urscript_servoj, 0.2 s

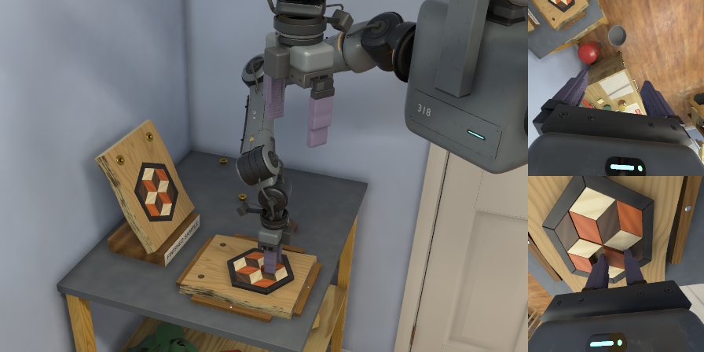R joints 46 58 -85 111 -66 -33 8, 314 -278 893, 0 0 -100, -80 -60 0, 30. L joints 146 -5 -139 64 -79 71 139, 530 72 1472, 0 0 -100, 0 100 0, 94. Torso joints 744. Base. Camera 1003 701 1839, -48 -72 -50, -84 55 2
servoj([0.7999, 1.0062, -1.4834, 1.9442, -1.1444, -0.5679, 0.1449]) # right
rq_move(174) # right
servoj([2.5505, -0.0893, -2.4218, 1.1167, -1.3818, 1.2476, 2.4324]) # left
rq_move(0) # left
set_torso([0.744])
set_base([0.000, 0.000, 0.0000])

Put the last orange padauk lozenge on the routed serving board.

servoj([0.8000, 1.0053, -1.4833, 1.9463, -1.1461, -0.5692, 0.1478]) # right
rq_move(134) # right
set_base([0.000, 0.000, -0.0002])
